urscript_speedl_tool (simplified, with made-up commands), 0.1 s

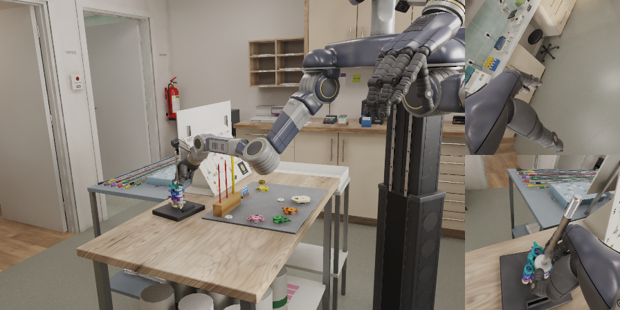R -241 447 1433, -38 91 -13, -32 0 95, 14, tips 18 25 107, 18 64 108, 6 44 66, -10 42 59, -21 41 53. L 259 67 577, 0 100 0, 92 0 40, 96, tips 15 12 123, 21 -106 124, 4 -106 125, -13 -107 122, -28 -104 102. Base. Camera 565, -1 23 97, 100 4 0

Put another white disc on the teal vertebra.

right: speedl(in_tool([0.000, 0.000, 0.000, 0.00, 0.00, 0.00]), a=5)
right: rq_move(218)
right: set_thumb([0.005, -0.021, 0.003])
right: set_index([-0.001, 0.020, 0.000])
right: set_middle([0.000, 0.000, 0.000])
right: set_ring([0.000, 0.000, 0.000])
right: set_little([0.000, 0.000, 0.000])
left: speedl(in_tool([0.000, 0.000, 0.000, 0.00, 0.00, 0.00]), a=5)
left: rq_move(0)
left: set_thumb([0.000, 0.000, 0.000])
left: set_index([0.000, 0.000, 0.000])
left: set_middle([0.000, 0.000, 0.000])
left: set_ring([0.000, 0.000, 0.000])
left: set_little([0.000, 0.000, 0.000])
set_base([0.000, 0.000, 0.00])
